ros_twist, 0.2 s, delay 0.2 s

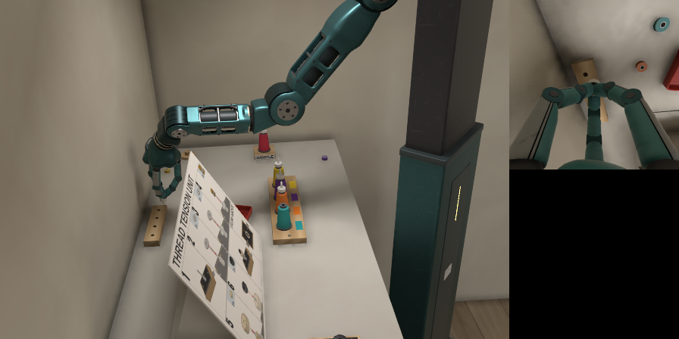R 490 369 78, 8 7 -99, -100 6 -7, 0, tips 0 -9 151, 6 3 151, -7 4 151. Base. Camera -535 1158 822, 58 -66 -48, -77 -63 -6

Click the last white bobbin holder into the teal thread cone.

twist: {linear: {x: -0.194, y: -0.080, z: 0.066}, angular: {x: -0.06, y: 0.03, z: 0.28}}
gripper: {position: 0.002}
thumb: {thumb_x: 0.000, thumb_y: 0.000, thumb_z: 0.000}
index: {index_x: 0.000, index_y: 0.000, index_z: 0.000}
middle: {middle_x: 0.000, middle_y: 0.000, middle_z: 0.000}
cmd_vel: {linear: {x: 0.000, y: 0.000}, angular: {z: 0.00}}
